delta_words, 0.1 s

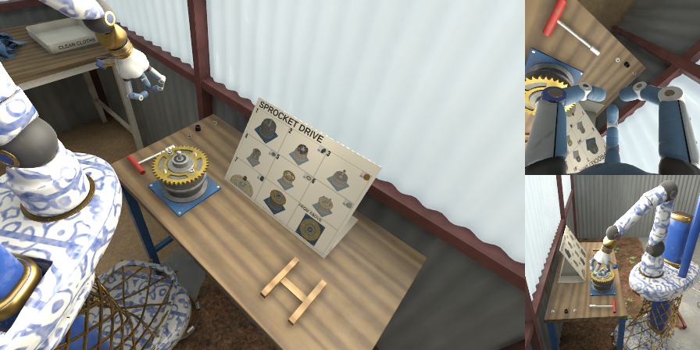R -310 502 820, 21 93 29, 51 -36 78, 23, tips 0 -19 132, 17 9 132, -17 9 132. Base. Camera 756, 5 72 69, 100 -7 0

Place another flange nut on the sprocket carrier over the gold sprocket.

R right 0 close 1t500500500i500499500m500500500 B505507500
